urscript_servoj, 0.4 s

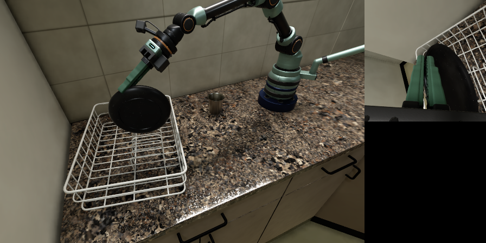R joints 33 42 59 24 -126, 608 -390 302, 69 -44 -57, -71 -24 -67, 4. Camera 933 -43 536, -69 -38 -62, -45 89 -4
servoj([0.5699, 0.7325, 1.0356, 0.4115, -2.1907])
rq_move(243)

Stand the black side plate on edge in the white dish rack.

servoj([0.5714, 0.7234, 1.2253, 0.1836, -2.2247])
rq_move(255)
